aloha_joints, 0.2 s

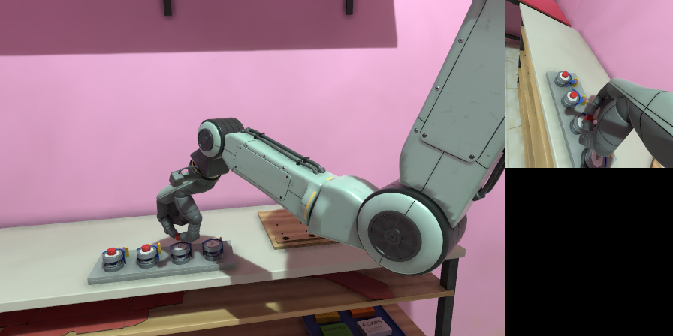R joints 50 14 96 2 -71 -3, 485 -436 64, 2 -2 -100, 68 -73 2, 5, tips 22 38 129, 24 71 131, 8 53 84, -13 50 75. Torso joints 646. Base. Camera 385 254 378, -9 -97 -23, -99 10 -4
[0.865, 0.240, 1.668, 0.032, -1.241, -0.048, 0.04, 0.022, 0.038, 0.129, 0.024, 0.071, 0.131, 0.008, 0.053, 0.084, -0.013, 0.050, 0.075, 0.646, 0.000, 0.000, 0.000]

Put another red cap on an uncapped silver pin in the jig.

[0.866, 0.238, 1.658, 0.032, -1.229, -0.048, 0.02, 0.022, 0.039, 0.128, 0.024, 0.069, 0.130, 0.008, 0.053, 0.084, -0.013, 0.050, 0.075, 0.646, 0.000, 0.000, 0.000]
